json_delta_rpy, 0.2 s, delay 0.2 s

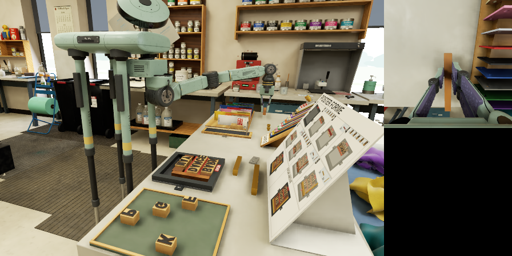R 745 436 50, 0 0 -100, -100 0 0, 16. Base. Camera 750 -1104 365, -29 91 -29, 95 31 2

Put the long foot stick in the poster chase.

{"arm": {"position": {"x": -6.5, "y": -18.3, "z": 19.0}, "grip": 0.09}}
